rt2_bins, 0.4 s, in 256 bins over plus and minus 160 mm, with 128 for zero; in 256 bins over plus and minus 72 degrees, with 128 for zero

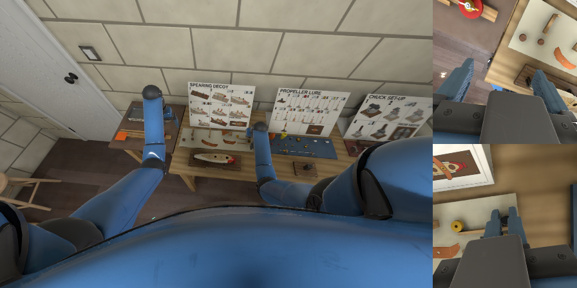R 585 -317 36, 40 -8 -92, -19 -98 0, 14. L 610 187 210, 0 0 -100, 0 -100 0, 94. Camera 96 -10 863, 48 -7 -87, -15 -99 0

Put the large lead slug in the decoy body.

0 125 132 148 128 128 128 255 128 128 128 128 128 128 0
